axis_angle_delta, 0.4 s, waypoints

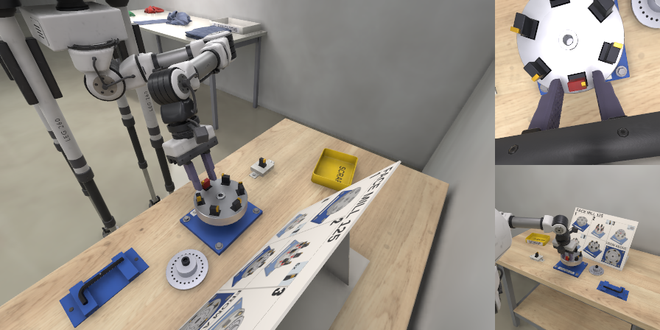R 695 1 921, 34 2 -94, 5 -100 0, 35. Base. Camera 1058 -244 1329, -52 57 -64, 72 69 2

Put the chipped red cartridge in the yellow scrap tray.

position: 0.0 0.0 -0.2; gripper: 0.0
base: 0.0 0.0 0.0
